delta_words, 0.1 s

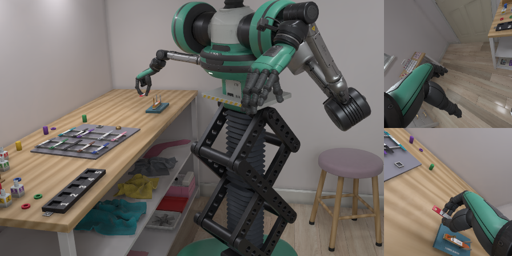R -260 459 1997, -4 100 1, -97 -4 24, 9, tips 15 35 124, 24 59 125, 6 58 125, -10 42 56, -22 42 50. L 158 243 916, 0 100 0, 79 0 62, 96, tips 15 12 123, 21 -106 124, 4 -106 125, -13 -107 122, -28 -104 102. Base. Camera 576, -1 31 95, 100 4 0

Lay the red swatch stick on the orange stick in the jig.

R right 22 down 1 away 48 ccw 1 close 9t501516495i499492497m500491496r500500500l501499500 L right 0 B500500500
